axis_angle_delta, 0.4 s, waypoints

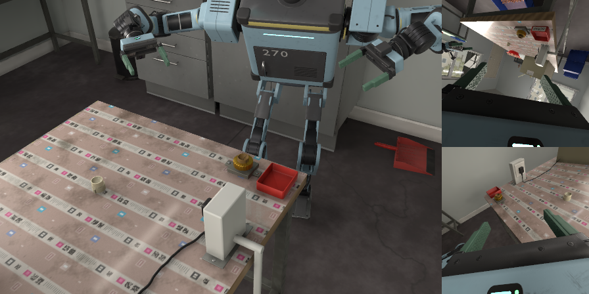R 423 -411 956, 67 64 -38, 69 -72 1, 110. L 414 226 992, 52 -77 -38, 79 60 -13, 110. Base. Camera 1545 166 1575, -76 -23 -61, -27 96 -3

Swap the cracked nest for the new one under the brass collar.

right position: 0.4 -0.1 -0.2; rotation: 0.23 0.97 0.12 0.3
left position: 0.4 -0.1 -0.2; rotation: 0.18 0.98 -0.10 0.3
base: 8.1 -2.2 0.0
